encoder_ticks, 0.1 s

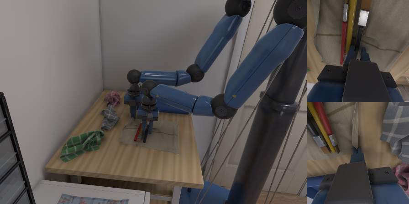R joints -9 20 73 0 -93 -75, 550 -144 18, 0 0 -100, 99 -11 0, 1. L joints -28 14 81 1 -96 -68, 470 2 21, -1 -1 -100, -99 11 1, 21. Torso joints 780. Base. Camera 480 828 583, -3 -90 -44, -100 0 6
1949,2271,2878,2047,994,1198,1,1724,2210,2971,2054,961,1275,21,780,0,0,2048

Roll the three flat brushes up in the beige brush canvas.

1949,2271,2878,2047,994,1198,0,1725,2206,3006,2054,930,1274,21,780,0,0,2048
